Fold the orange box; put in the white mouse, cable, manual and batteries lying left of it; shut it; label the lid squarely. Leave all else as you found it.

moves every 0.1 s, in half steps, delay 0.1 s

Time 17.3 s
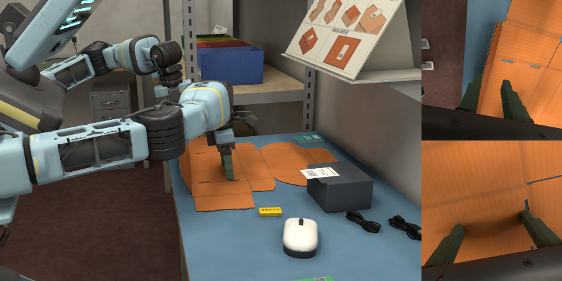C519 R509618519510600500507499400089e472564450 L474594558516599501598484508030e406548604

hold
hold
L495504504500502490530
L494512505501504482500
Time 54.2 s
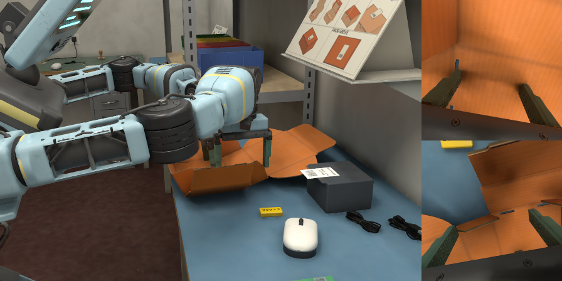C519 R515602489497600500402497479110e479554423 L496617534509600503521501402089e432556581

R458486492496498518500
R456492491495498519500e500494497
R453498491494498522500e500496497
R456506491495500519500
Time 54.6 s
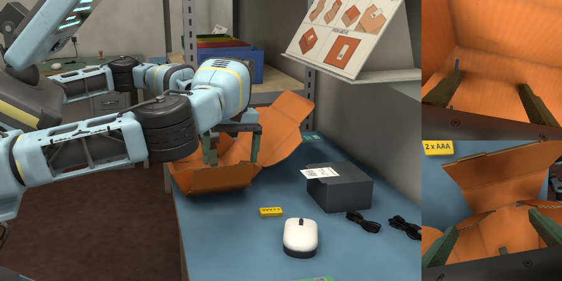C519 R506597487488599498403488480109e478552421 L496617534509600503521501402089e432556581

R460514490
R474516492497500510500
R490514497
hold
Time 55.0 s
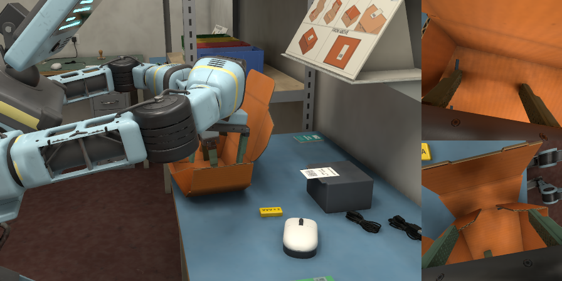C519 R499597486482598497404482480109e479552419 L496617534509600503521501402089e432556581

hold
L500488500497500502486
Re502506506 L499446498497500502471e493466500
L502408499
